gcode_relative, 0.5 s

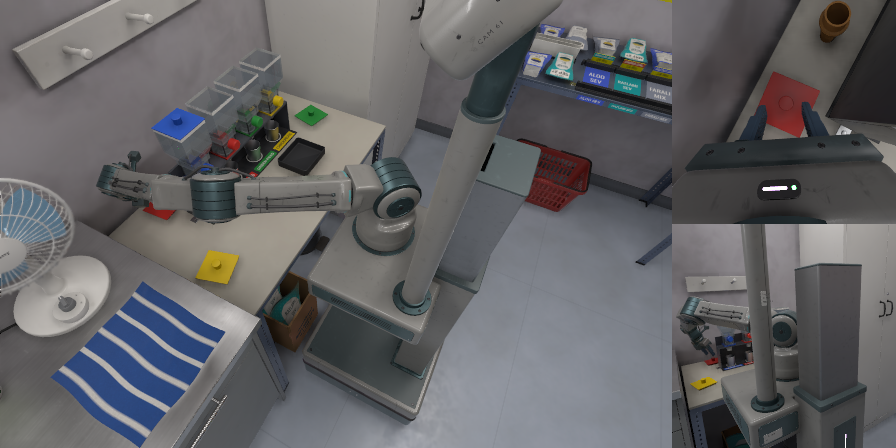R 744 162 67, 27 -43 -86, -85 -53 0, 50. Base. Camera -95 573 940, 27 -53 -80, -89 -46 0

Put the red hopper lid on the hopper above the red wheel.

G91 G1 X2.7 Y-10.3 Z-28.7 A0.3 B0.1 C2.1 S49.8
